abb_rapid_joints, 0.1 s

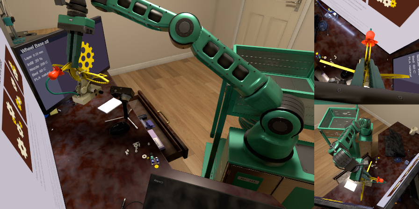R joints 105 54 39 28 -35 97 141, 352 -825 345, 45 -6 -89, -14 -99 -1, 13. Camera 879 -319 651, -76 -25 -61, -31 95 -1
MoveAbsJ [104.9,54.5,39.3,28.4,-35.4,97.3,141.5], vmax, fine, tool0;
g_MoveTo 13.0;

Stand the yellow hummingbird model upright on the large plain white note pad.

MoveAbsJ [108.4,55.0,39.9,28.9,-36.4,98.0,139.4], vmax, fine, tool0;
g_MoveTo 10.1;
